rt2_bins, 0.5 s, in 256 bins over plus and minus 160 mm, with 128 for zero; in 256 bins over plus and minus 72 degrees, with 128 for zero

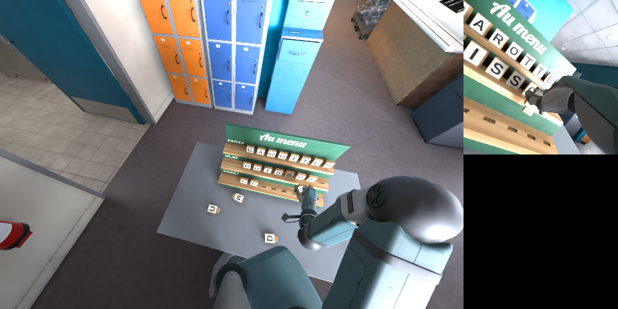R 364 350 113, 33 45 -83, 63 55 54, 0, tips 52 58 112, 20 42 64, 4 51 120. Base. Head 70 58. Camera -33 238 828, 18 50 -84, 94 -34 0

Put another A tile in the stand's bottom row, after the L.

0 128 128 128 129 127 128 254 128 128 128 128 128 128 128 128 128 49 128 128 128 128
